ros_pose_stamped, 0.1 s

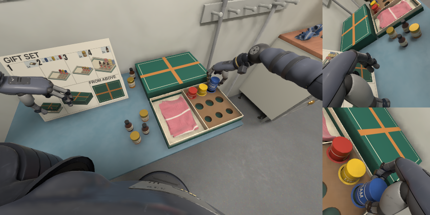R 674 -147 92, 0 0 -100, 41 91 0, 41, tips 14 17 124, 24 72 125, 7 74 125, -10 43 56, -22 42 51. L 268 439 204, 0 0 -100, -70 71 0, 65, tips 15 -7 125, 24 -87 126, 6 -87 125, -10 -40 66, -21 -39 59. Base. Head 14 55. Camera 120 18 550, 56 14 -82, 24 -97 0
right_pose: {position: {x: 0.6740, y: -0.1467, z: 0.0918}, orientation: {x: 0.210, y: 0.978, z: 0.002, w: 0.000}}
right_gripper: {position: 0.0406}
right_thumb: {thumb_x: 0.0141, thumb_y: 0.0174, thumb_z: 0.1243}
right_index: {index_x: 0.0241, index_y: 0.0723, index_z: 0.1253}
right_middle: {middle_x: 0.0067, middle_y: 0.0737, middle_z: 0.1255}
right_ring: {ring_x: -0.0104, ring_y: 0.0429, ring_z: 0.0557}
right_little: {little_x: -0.0221, little_y: 0.0422, little_z: 0.0506}
left_pose: {position: {x: 0.2682, y: 0.4390, z: 0.2044}, orientation: {x: 0.381, y: -0.925, z: 0.000, w: 0.000}}
left_gripper: {position: 0.0654}
left_thumb: {thumb_x: 0.0149, thumb_y: -0.0066, thumb_z: 0.1247}
left_index: {index_x: 0.0237, index_y: -0.0871, index_z: 0.1257}
left_middle: {middle_x: 0.0062, middle_y: -0.0868, middle_z: 0.1255}
left_ring: {ring_x: -0.0098, ring_y: -0.0402, ring_z: 0.0660}
left_little: {little_x: -0.0210, little_y: -0.0388, little_z: 0.0592}
base: {forward: 0.0000, left: 0.0000, turn_left: 0.000}
head: {pan: 0.246, tilt: 0.960}

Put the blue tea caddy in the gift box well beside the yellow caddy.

right_pose: {position: {x: 0.6742, y: -0.1462, z: 0.0823}, orientation: {x: 0.210, y: 0.978, z: 0.002, w: 0.001}}
right_gripper: {position: 0.0261}
right_thumb: {thumb_x: 0.0159, thumb_y: 0.0394, thumb_z: 0.1193}
right_index: {index_x: 0.0226, index_y: 0.0631, index_z: 0.1234}
right_middle: {middle_x: 0.0065, middle_y: 0.0616, middle_z: 0.1215}
right_ring: {ring_x: -0.0101, ring_y: 0.0423, ring_z: 0.0560}
right_little: {little_x: -0.0216, little_y: 0.0417, little_z: 0.0509}
left_pose: {position: {x: 0.2682, y: 0.4393, z: 0.2043}, orientation: {x: 0.381, y: -0.925, z: 0.000, w: 0.000}}
left_gripper: {position: 0.0659}
left_thumb: {thumb_x: 0.0149, thumb_y: -0.0069, thumb_z: 0.1247}
left_index: {index_x: 0.0237, index_y: -0.0872, index_z: 0.1257}
left_middle: {middle_x: 0.0062, middle_y: -0.0873, middle_z: 0.1255}
left_ring: {ring_x: -0.0099, ring_y: -0.0406, ring_z: 0.0658}
left_little: {little_x: -0.0210, little_y: -0.0389, little_z: 0.0591}
base: {forward: -0.0001, left: 0.0000, turn_left: 0.001}
